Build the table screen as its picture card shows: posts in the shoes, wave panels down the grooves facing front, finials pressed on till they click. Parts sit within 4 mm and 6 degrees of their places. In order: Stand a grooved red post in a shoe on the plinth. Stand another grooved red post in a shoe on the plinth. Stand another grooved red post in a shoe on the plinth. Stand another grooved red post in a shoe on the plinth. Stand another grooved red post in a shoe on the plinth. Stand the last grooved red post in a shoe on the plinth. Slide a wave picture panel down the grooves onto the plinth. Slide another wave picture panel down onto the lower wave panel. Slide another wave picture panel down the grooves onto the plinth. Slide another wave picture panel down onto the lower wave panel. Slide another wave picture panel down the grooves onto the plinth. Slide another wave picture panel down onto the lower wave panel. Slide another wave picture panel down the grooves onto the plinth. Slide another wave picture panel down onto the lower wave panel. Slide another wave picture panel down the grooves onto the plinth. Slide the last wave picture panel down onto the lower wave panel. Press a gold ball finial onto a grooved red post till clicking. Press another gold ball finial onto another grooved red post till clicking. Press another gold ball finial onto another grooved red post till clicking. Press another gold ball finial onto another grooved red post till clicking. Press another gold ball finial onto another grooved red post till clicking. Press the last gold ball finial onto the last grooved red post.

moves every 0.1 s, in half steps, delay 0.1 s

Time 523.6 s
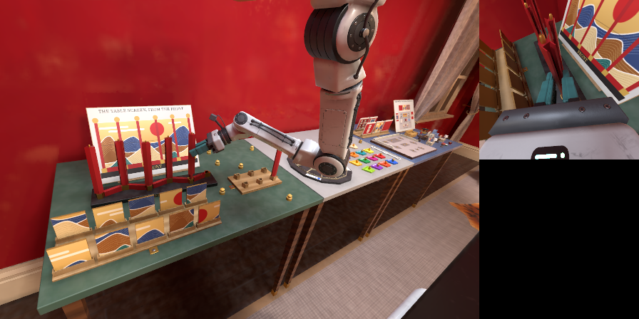C528 R464607442415550484482499598017e584576402

R502522502500500498500
R500518500
R500510500
R500504500
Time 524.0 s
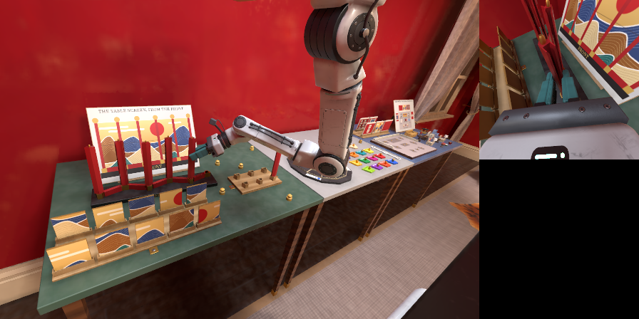C528 R464611443415551484482500598016e583576402

hold
hold
R500500500500500500520
hold
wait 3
